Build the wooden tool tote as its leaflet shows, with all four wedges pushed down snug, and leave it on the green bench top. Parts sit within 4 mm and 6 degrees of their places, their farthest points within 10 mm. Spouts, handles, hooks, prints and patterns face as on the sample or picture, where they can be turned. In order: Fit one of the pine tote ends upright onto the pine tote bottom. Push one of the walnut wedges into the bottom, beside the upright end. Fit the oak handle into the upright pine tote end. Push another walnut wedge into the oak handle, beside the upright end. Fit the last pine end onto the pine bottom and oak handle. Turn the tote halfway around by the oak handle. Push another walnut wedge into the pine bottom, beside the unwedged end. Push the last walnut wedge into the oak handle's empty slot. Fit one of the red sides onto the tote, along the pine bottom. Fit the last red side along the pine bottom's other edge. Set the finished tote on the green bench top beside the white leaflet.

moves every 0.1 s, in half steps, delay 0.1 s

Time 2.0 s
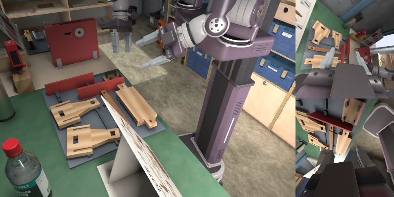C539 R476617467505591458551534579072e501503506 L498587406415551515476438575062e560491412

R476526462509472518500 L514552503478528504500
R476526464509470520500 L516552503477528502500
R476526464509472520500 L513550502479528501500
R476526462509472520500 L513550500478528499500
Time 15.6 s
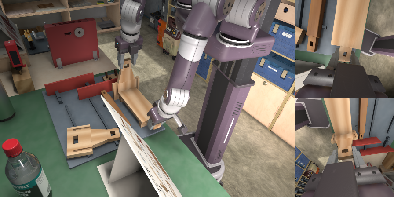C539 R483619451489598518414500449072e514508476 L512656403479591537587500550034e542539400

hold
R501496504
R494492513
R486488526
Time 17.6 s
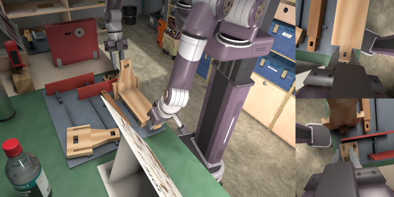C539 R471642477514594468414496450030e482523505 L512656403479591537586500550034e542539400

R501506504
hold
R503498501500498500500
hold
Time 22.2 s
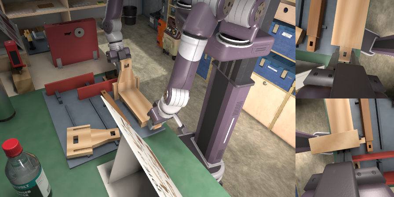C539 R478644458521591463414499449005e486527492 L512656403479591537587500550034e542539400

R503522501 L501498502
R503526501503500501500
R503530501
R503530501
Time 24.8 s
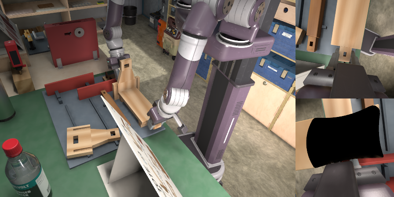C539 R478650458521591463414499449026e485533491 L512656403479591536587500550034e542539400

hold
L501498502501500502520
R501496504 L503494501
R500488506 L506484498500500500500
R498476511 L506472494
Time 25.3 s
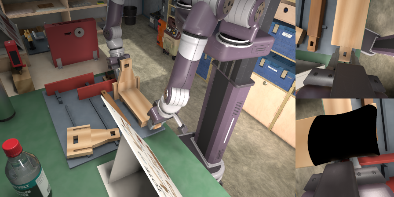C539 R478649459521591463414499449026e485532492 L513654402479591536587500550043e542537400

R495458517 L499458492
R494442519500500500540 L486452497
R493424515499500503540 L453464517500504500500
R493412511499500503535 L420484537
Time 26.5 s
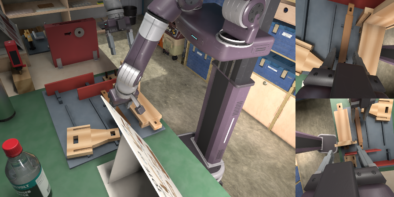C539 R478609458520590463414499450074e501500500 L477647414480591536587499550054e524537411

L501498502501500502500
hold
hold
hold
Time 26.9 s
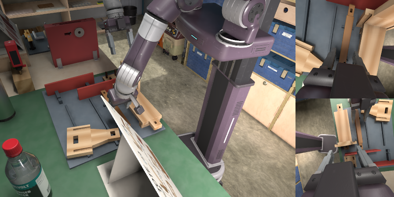C539 R478609458521590462414499450074e501500500 L477647414479591536587500550054e524537411

hold
hold
L502498499
hold
R502498499
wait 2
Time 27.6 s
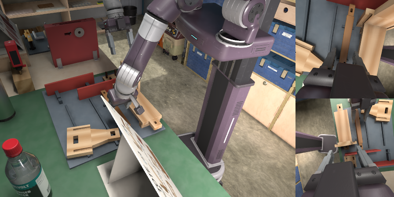C539 R478609458521590462414499450074e501500500 L477647414479591536587500550054e524537411

L500510506500500500493
L497520510
L494530513
L493534515
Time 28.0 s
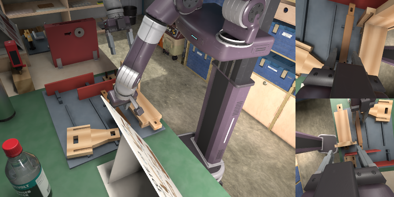C539 R478609458521590462414499450074e501500500 L476650415479591537587500550047e523541411

L497530514
L498522511
L498512507
hold
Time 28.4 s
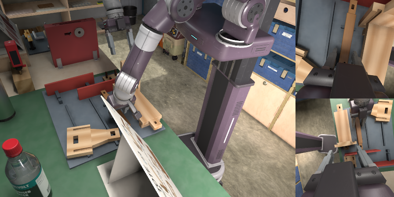C539 R478609458521590462414499450074e501500500 L475657418480591537587500550047e521546412

hold
L503498501500500500460
L503498501500500500460
L503498501500500500462
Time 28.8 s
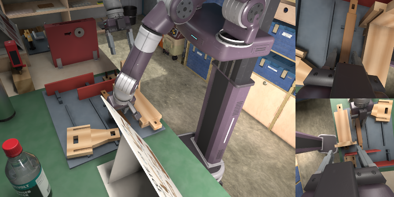C539 R478609458521590462414499450074e501500500 L475657418479591537587500550027e521546412

hold
L503496501
L501484502
L502468499
L506452494501498502500
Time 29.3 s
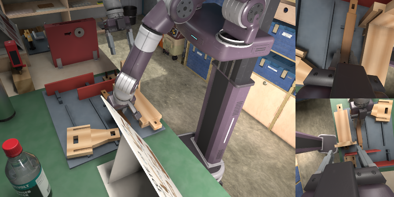C539 R478609458521590462414499450074e501500500 L475655418479591536587500550027e522543413

L512436487501496504500
L527424475499494504500
L542420468499492504500
L557420471
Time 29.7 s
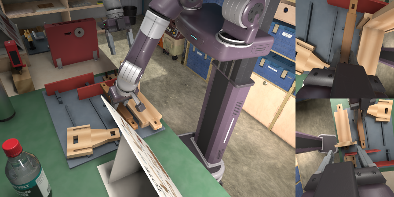C539 R478609458521590462414499449074e501500500 L479641413475590535585503553027e530529411

L572426480
L584438491
L591450503501504496500
L583464517502508493500
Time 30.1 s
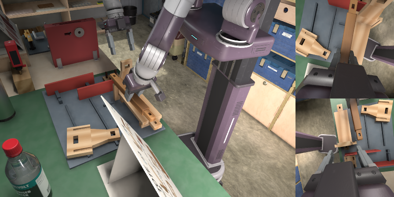C539 R478609458521590462414499449074e501500500 L495626410474590535584504554027e544515413

L563478526502508493500
L529492528
L501502527
R501500502 L495502517
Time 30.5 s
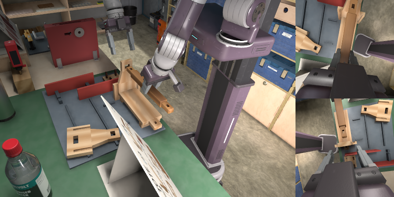C539 R478609458521590462414499450074e500500500 L505622415478591536586500551027e548511416

L498498507
hold
hold
R505510496
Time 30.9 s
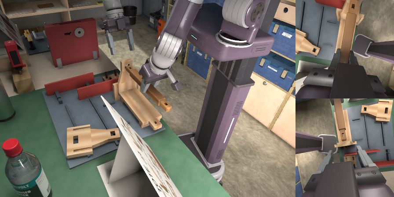C539 R478609458521590462414499450074e501500500 L504623416478591536586500551027e547511416

R507522491
R510532486502500499500
R511534483
R512530485501500502500
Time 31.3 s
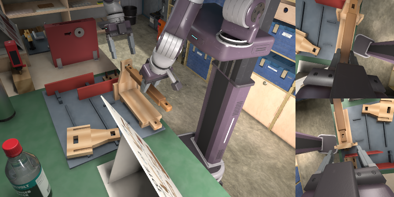C539 R480615455521591463414500449074e498505496 L504623416478591536586500551027e547511416

R511524490
R509514495
hold
hold
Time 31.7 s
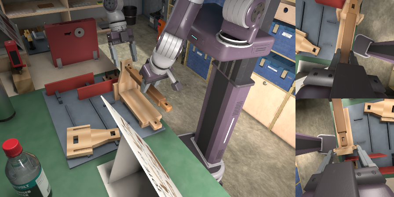C539 R481619453521591464414499449074e498507493 L504623416478591536586500551027e547511416

R501496502500500500460
R501498502500500500460
R501498502500500500460
R501498504500500500460
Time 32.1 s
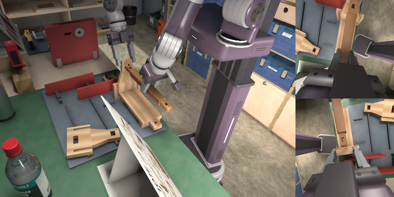C539 R481619453521591464414499449046e498507493 L504623416478591536586500551027e547511416

R503498503500500500490 L501498502
R503498501500502500490 L498498507
R503498501500502500490 L497498514499502498500
R501498504500500500500 L497498516
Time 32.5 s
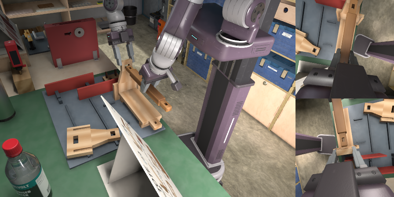C539 R481619453520591463413499450046e498507493 L504623417479591536586500550027e547511417

L495498517
L492496518
R503498501 L491498522
L488498526
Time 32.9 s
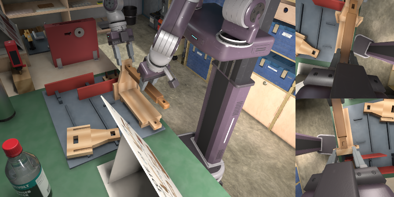C539 R481619453520591464414499450046e498507494 L502623421479591536586499550027e546511418

L487498528
L488498526
L490498525
L492498520
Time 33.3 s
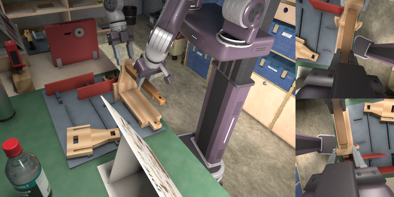C539 R481619453520591464414499450046e498507494 L499623426479591536586499550027e544511421

L495498515
L497498510
hold
hold
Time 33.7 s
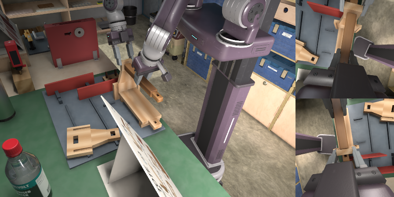C539 R481619453520591464414499449046e498507494 L498623427480591536586499550027e544511422

R502498499500500500526 L501498504
R501498502 L503498501
R496492512
R489484523
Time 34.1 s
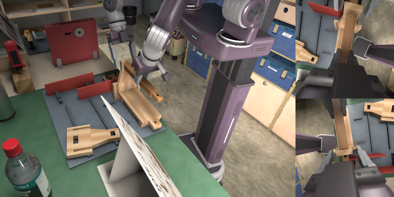C539 R481619453521591464414499449072e498506494 L498623427480591536586499550027e544512422

R479478537
R468482548501502502460
R451512552500504506460
R440544552501504508460
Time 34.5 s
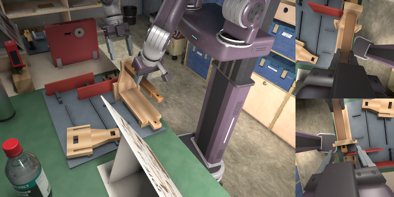C539 R474616462519591463413498450072e495506501 L498623427479591536586499550027e544512422

R445570541504504505500
R454584532
R468584522505500502500
R480578516506500500473
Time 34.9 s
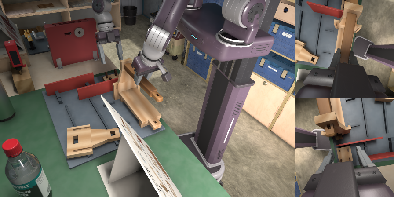C539 R463632470516592465412497452042e484520503 L498623427480591536587499550027e544512422

R488558509
R493536505503500501500
R499518503
hold
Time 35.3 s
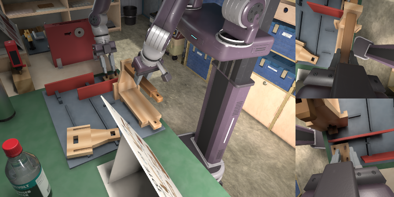C539 R460643472517593468413499451030e481529503 L498623427480591536586499550027e544511422

hold
R502498499
hold
hold
R503508501500500500494
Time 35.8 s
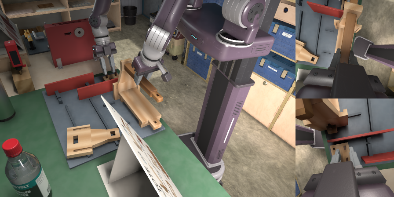C539 R460643472517593468413499451030e481529502 L498623427480591536586499550027e544511422

R503518501
R501526502500498500500
R501530502
R503528501
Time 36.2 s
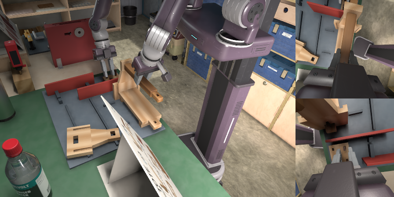C539 R460650472517593468413499451024e479534502 L498623427480591536586499550027e544511422

R502520499
R502510499
R503502501
hold
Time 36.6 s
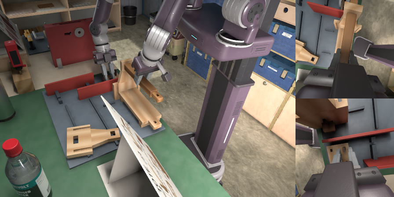C539 R460652472517593468413499451024e479537502 L498623427480591536586499550027e544511422

hold
R501498502500500500476
hold
hold
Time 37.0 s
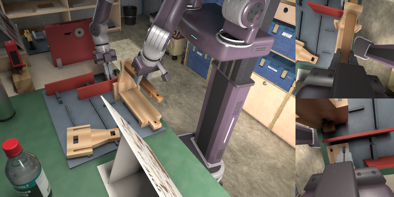C539 R460652472517593468413499451005e479537502 L498623427480591536586499550027e544511422

hold
R502496499
R502484499
R503468501
R504450501
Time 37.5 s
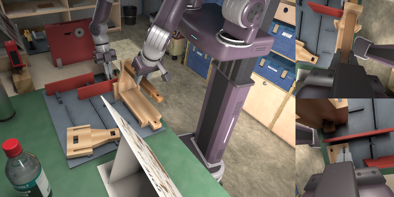C539 R460650472517593468413499451005e479534502 L498623427480591536586499550027e544511422

R508436497
R521422493497498499500
R531410487497498497500
R535402485496498495500
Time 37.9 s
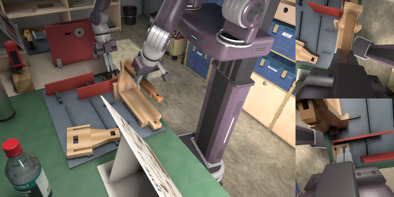C539 R463633470517593467413498450005e485519503 L498623427480591536586499550027e544512422

R537398485496498495500
R539398484494498496500
R538402482
R538422476497500497500
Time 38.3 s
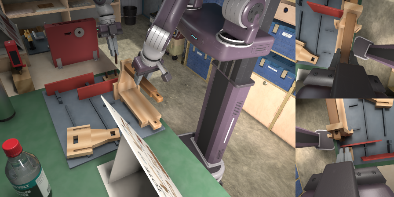C539 R470613467519592464413498450005e497502504 L498623427480591536586499550027e544512422

R536448470497500497500
R528480471
R519504476
R510508486
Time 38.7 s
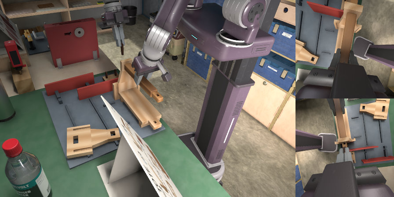C539 R477605461520591463413499450005e502498502 L498623427479591536586499550027e544512422

hold
hold
hold
hold
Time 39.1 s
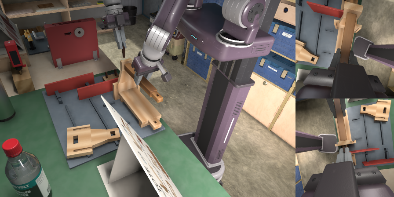C539 R477606459520591463414499450005e502498502 L498623427480591536586499550027e544512422

R504504499
R506512498
R506514498
R504514499
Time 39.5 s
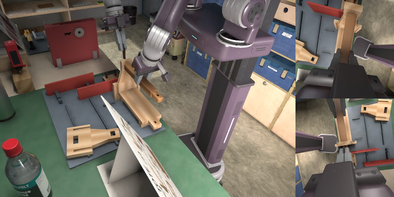C539 R478608459520591463414499450005e501499501 L498623427480591536586499550027e544512422

R504514499
R504514499
R502516499
R503518501
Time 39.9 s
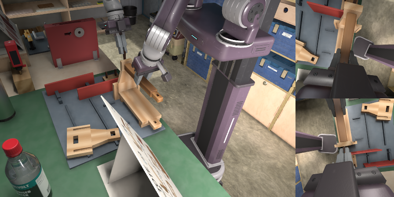C539 R478611458521591463414499450005e500501499 L498623427480591536586500550027e544511422

R503522501501502502500
R503528501
R504530501
R504534499
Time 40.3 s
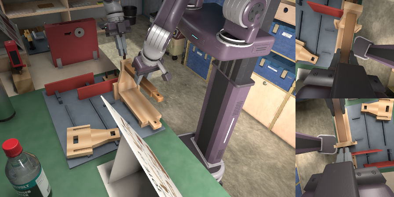C539 R478614458520590461413498450005e498503499 L498623427479591536586500551027e543512422

R504532499
R503528501505500502500
hold
R504524499
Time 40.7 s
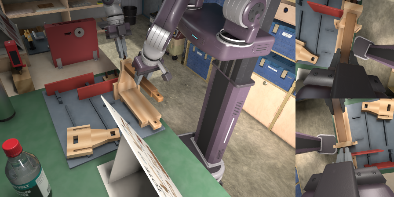C539 R478616458520590462413498450005e497505498 L498623427479591536586500551027e543512422

R504520499504500501500
hold
R503516501
R503512501503500501500
R503510501
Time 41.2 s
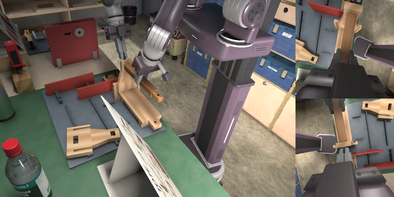C539 R478616458520590462413498450005e497505498 L498623427479591536586500551027e544512422

R503514501
R504520501
R504526499
R504528499505500502500
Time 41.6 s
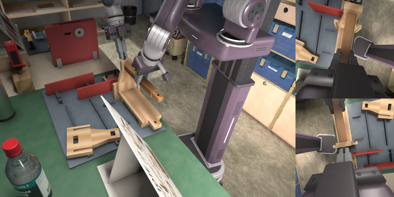C539 R478617458520590462413498450005e497505498 L498623427479591536586500551027e543512422

R504526499
R504522499504500501500
hold
hold
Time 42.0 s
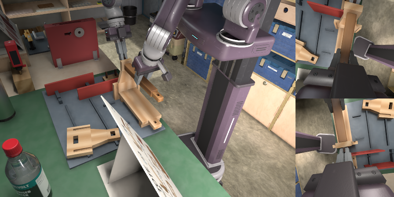C539 R478618458519591463413498450005e497506497 L498623427479591536586500551027e543512422

R503510501502500499500
R503500501500500500521
hold
R503498501
hold
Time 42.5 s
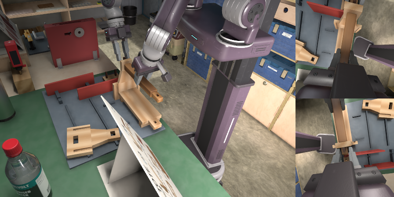C539 R478618458520591463413498450026e497506497 L498623427480591537587499550027e544512422

hold
hold
hold
L503498501500500500520
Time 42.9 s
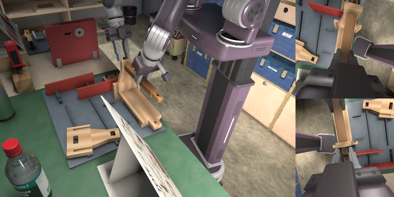C539 R478617458520591463413498450026e497505498 L498623427480591536586499550027e544511422

R501498502 L504496501
R499490509 L507486495
R495482515 L507474491
R496472512 L507458483500496500500
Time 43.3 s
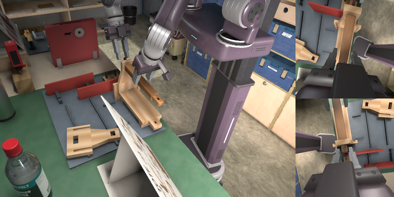C539 R478616459520591463413498450026e498504499 L499620426479591536586500550047e545509422

R503466501500500500527 L506450475499490498525
R523470468 L496462472498480494500
R541480436499500498500 L483476472497470491500
R547490419 L478488470497466491500
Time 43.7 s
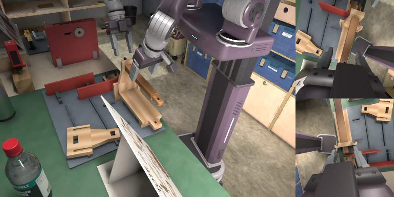C539 R482610453520591463413498450053e503500496 L497611420478592531578497563072e548503422

R547498417 L476492468495466491500
R545506424 L476498468495464491500
R540508439 L478504470497464491500
R527508456 L479510471497464491500
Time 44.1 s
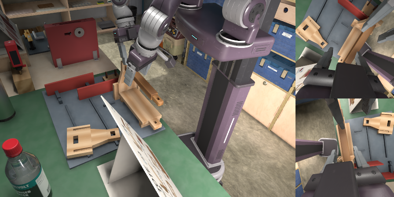C539 R492611435520591463413499450053e508502487 L491612411478595522555494584072e544503420

R516506475499500498500 L477516472495466491500
R509502490 L475524471495466491500
R504498499 L476530470495464491500
L478538470495464491500
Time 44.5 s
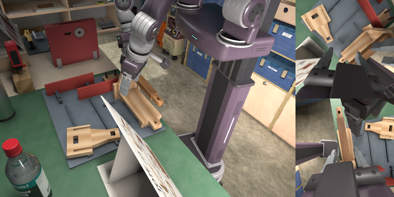C539 R494611432521590463413499450053e509503484 L486617405480597514533494594072e537506417

L476544470495466491500
L476552470495466491500
L476558470495464491500
L476566468497464491500
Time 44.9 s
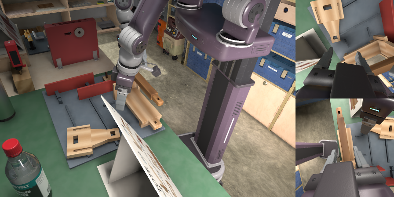C539 R494611432521590463413499450053e509503484 L480630397486599505503495600072e527516413

L476572468497466491500
L479572471495468491500
L483566476495470491500
L488550483496478495500
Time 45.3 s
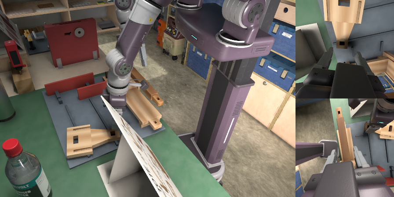C539 R494611432521590463413499450053e509503484 L476645391492600500481498598072e518531409

L492530490497488497500
L497512497497494499500
L501502502
hold
